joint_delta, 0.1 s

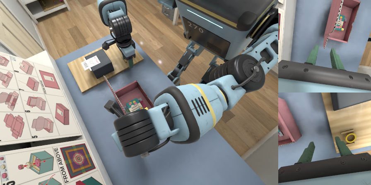R joints 129 46 -99 117 95 -84 84, 455 -189 98, 0 0 -100, -23 -97 -1, 61. L joints 127 3 -68 21 87 -104 -80, 679 126 210, -9 -25 -96, -98 19 4, 35. Torso joints 364. Camera 723 239 687, -28 -38 -88, -73 68 -6

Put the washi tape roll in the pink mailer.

R517586485565498493483500 L502500500499500499500500 T499
